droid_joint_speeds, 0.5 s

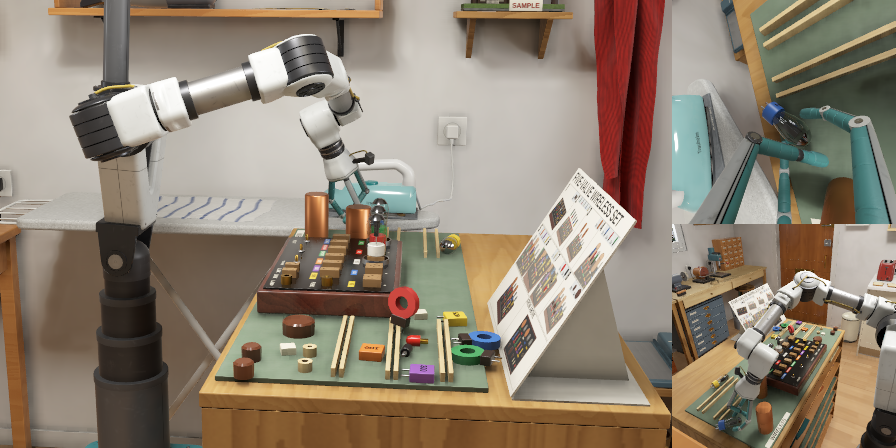R joints 113 -7 -111 87 -95 51 59, 509 294 41, 38 33 -87, -66 -56 -50, 67, tips 0 53 155, 29 16 199, -29 17 199. Torso joints 312. Base. Camera 619 -1800 527, -9 97 -23, 100 9 1

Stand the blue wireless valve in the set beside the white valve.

[0.00, 0.00, 0.00, 0.00, 0.00, 0.00, 0.00, 0.73, 0.000, 0.000, 0.000, -0.032, -0.018, 0.002, 0.030, -0.019, 0.005, 0.000, 0.000, 0.000, 0.000]
